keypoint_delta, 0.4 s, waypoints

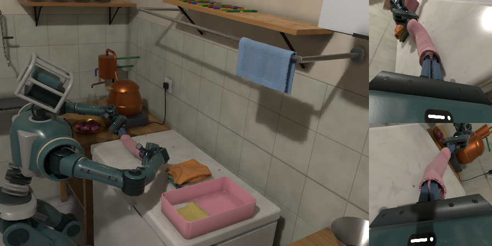R -145 887 1670, -49 41 77, 16 -83 54, 3. L -251 888 1846, 48 40 -78, -56 82 7, 3. Base. Camera 927, 3 39 92, 100 -8 0

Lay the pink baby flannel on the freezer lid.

R498502498503498504496503497 L497503499502504503500493496 B500500500
